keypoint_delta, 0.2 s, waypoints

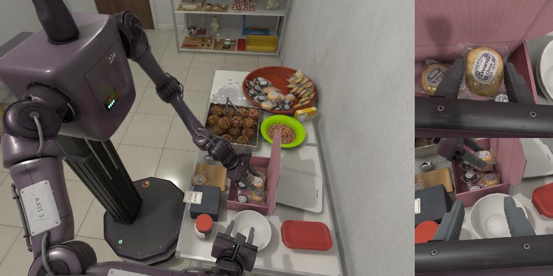R 81 732 257, 31 52 80, 93 0 -36, 50. L 163 849 484, 68 69 -24, -33 0 -94, 49. Base. Camera 971, -2 77 64, 100 3 0

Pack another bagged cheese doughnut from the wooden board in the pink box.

R500500500 L504500496503500507498500499 B500500500
